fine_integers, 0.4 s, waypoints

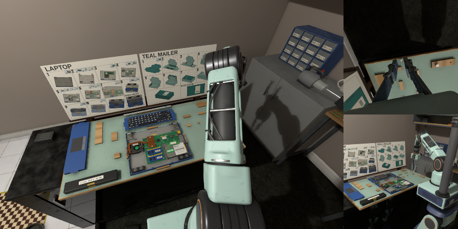R 581 -325 56, 0 0 -100, -99 -14 0, 22. Base. Camera -2 117 686, 68 -16 -72, -23 -97 0
58127,-32501,5604,-23724,20573,-18,2211,0,0,0

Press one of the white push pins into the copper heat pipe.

58128,-32562,5038,-23722,20576,-60,2213,61,-32,0
